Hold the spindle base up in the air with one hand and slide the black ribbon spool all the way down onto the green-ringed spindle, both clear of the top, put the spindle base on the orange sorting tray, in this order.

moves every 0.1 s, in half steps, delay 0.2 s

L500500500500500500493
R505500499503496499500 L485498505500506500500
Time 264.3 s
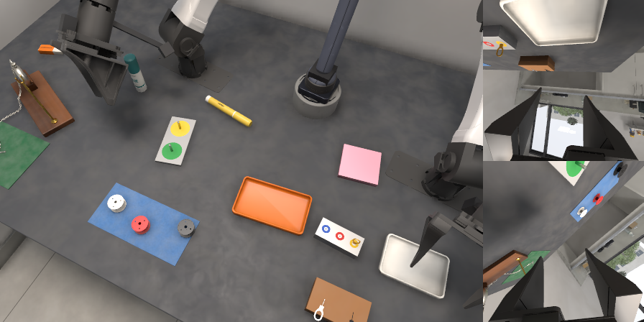C560 R432619350468563429558454433075 L565620269441552438570493428075

R517502494509490496500 L462498512501514498492
R530502492517484494500 L436494518501524498500
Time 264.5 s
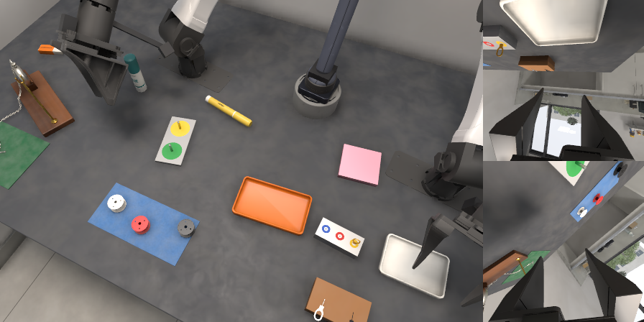C560 R432619350469564429559454433075 L564621269440552439569494428068

R539498489524476496500 L413488520502534497496
R546500490528472496500 L396484522499540497500
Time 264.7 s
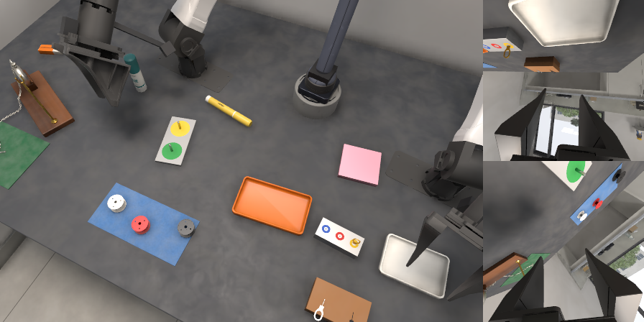C560 R435620349474568432561456434075 L558621271437554445563494422060

R551506493533468496500 L386484527499542497500
R552512499535466500500 L385492529501544498500
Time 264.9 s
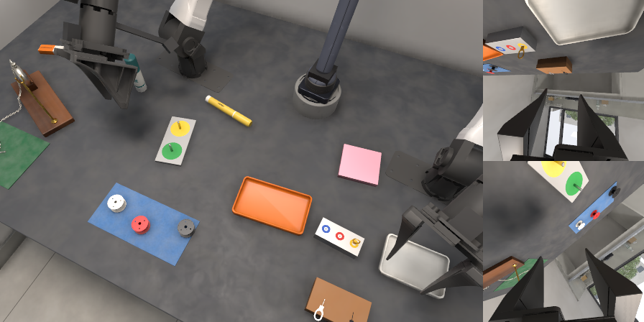C560 R440620348482575436566461436075 L549620274431555454552494415056

R551516500534464502500 L384498531502544497500
R547520503533464503500 L385502532502546497500
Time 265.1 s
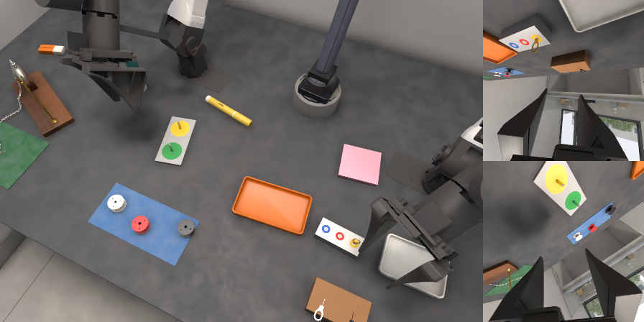C560 R445622348490582444573468440075 L537620276426557465539494408056

R545524506535464504500 L382504534502546497500
R543526510534464506500 L383508535502546497500
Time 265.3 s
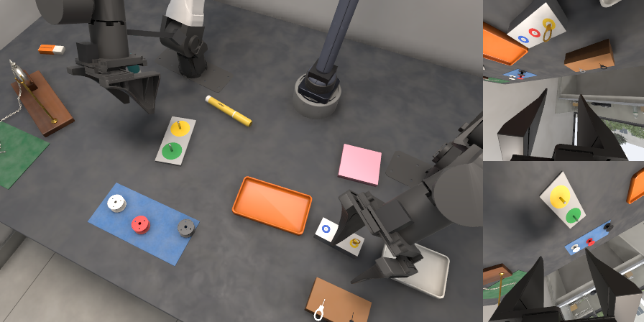C560 R450624348495588452580474446075 L527621279422558476525494403056

R541526513532466510500 L384514538502546497500
R536526514529468510500 L387520537504546498500
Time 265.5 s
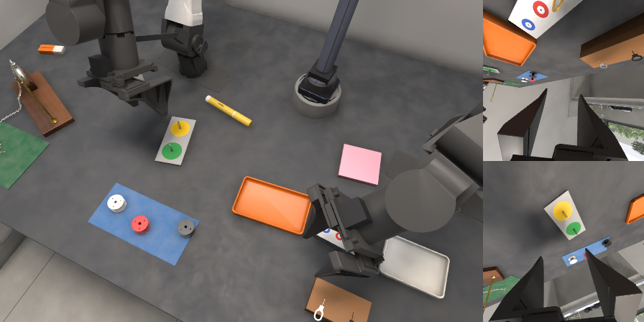C560 R455627349499593462587482453075 L515622282420560489510495401056

R527524514524470510500 L388524536504546498500
R522522511521474508500 L393528534503544495500
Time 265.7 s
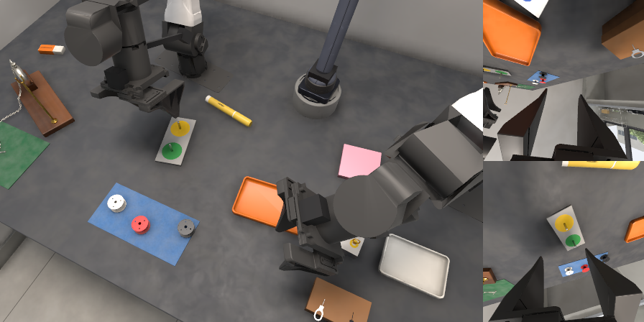C560 R459630351500596471592489462075 L504624285420560501495496400056

R518518509516476508500 L401530534503542495500
R515516506515480506500 L413532532503538495500
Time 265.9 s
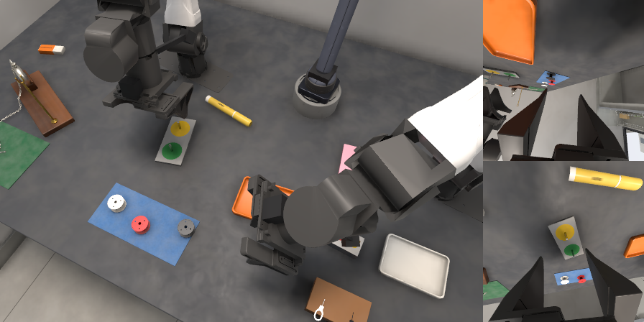C560 R461632352499598478595494469075 L494626288422561513481497402056

R510512506512484507500 L426530530503532495500
R507508504509490505500 L443526524503526495500
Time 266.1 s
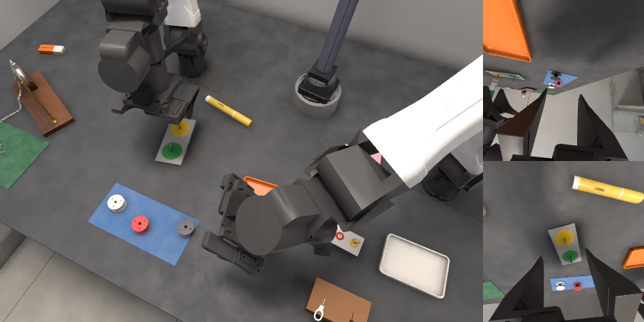C560 R462634353499598483597497476075 L484629291425561523469497405056

R503502502 L455522520503520495500
L471516513503514495500
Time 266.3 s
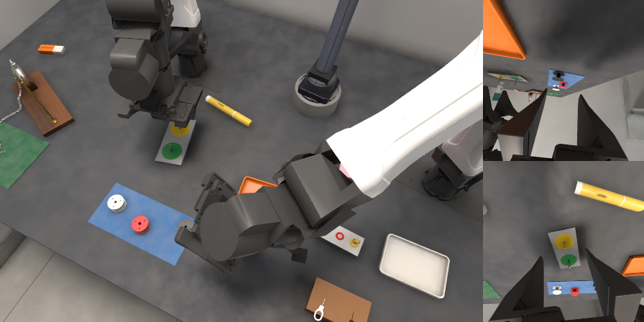C560 R463635353497599485598500479075 L478631293427562530461498408056

L485510510
hold
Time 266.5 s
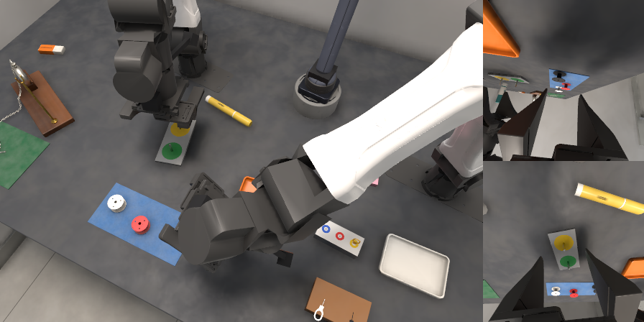C560 R463635354497599486598500479075 L475632294430563533457499410056

hold
R499500502 L499506506
